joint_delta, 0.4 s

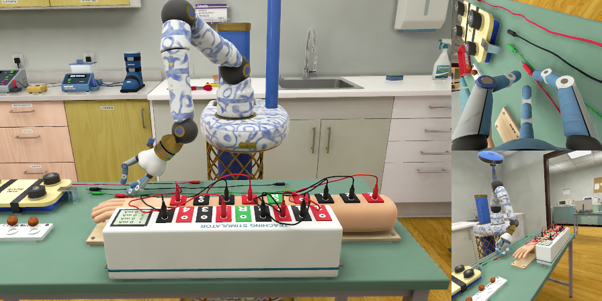R joints 37 52 16 118 -101 55 -19, 397 -328 843, -7 -71 -70, 6 69 -72, 24, tips 0 -20 146, 18 10 147, -17 10 146. Torso joints 581. Base. Camera 1356 -24 1297, -94 -1 -34, -1 100 -2

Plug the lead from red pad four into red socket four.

R505530493450538504485501t500500500i501500500m499500501 B500500500
